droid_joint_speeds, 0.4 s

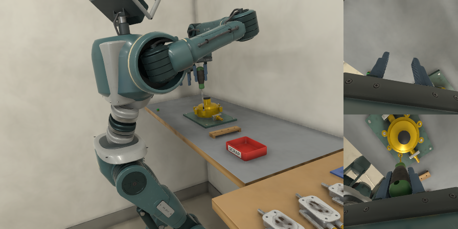R joints 105 9 -89 99 -75 93 -150, 363 39 213, 0 -3 -100, 88 -48 2, 33. L joints 90 65 -88 88 90 -92 53, 483 402 135, 0 0 -100, 50 -87 0, 50. Torso joints 403. Base. Camera -234 -866 380, 41 87 -29, 88 -45 -11

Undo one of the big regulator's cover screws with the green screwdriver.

[0.07, 0.00, -0.01, -0.03, 0.08, -0.01, 0.74, 1.00, 0.00, 0.00, 0.00, 0.00, 0.00, 0.00, 0.00, 0.54, 0.000, 0.000, 0.000, 0.000]
